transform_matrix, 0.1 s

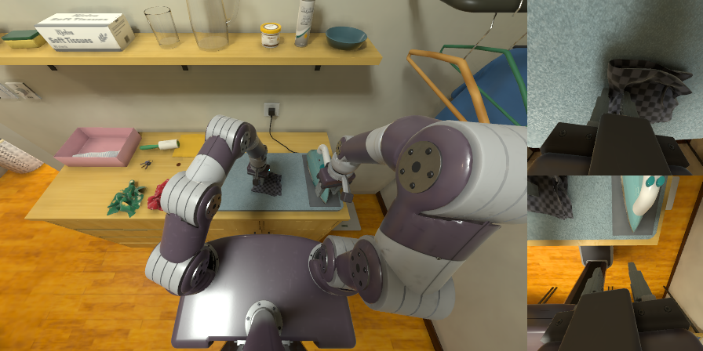R 301 -221 1123, 0 0 -100, 18 -98 0, 46. L 462 23 926, 0 0 -100, -29 -96 0, 24. Base. Head 0 57. Camera 11 0 1678, 54 0 -84, 0 -100 0
right matrix: 0.984 0.180 0.003 0.301 0.180 -0.984 -0.003 -0.221 0.003 0.003 -1.000 1.123; gripper: 0.046
left matrix: 0.958 -0.288 -0.002 0.462 -0.288 -0.958 -0.004 0.023 0.000 0.004 -1.000 0.926; gripper: 0.024
base: 0.000 0.000 0.000
head: 0.001 1.000

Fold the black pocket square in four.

right matrix: 0.984 0.180 0.003 0.301 0.180 -0.984 -0.002 -0.221 0.003 0.003 -1.000 1.123
left matrix: 0.958 -0.288 -0.003 0.460 -0.288 -0.958 0.006 0.018 -0.004 -0.005 -1.000 0.923; gripper: 0.014
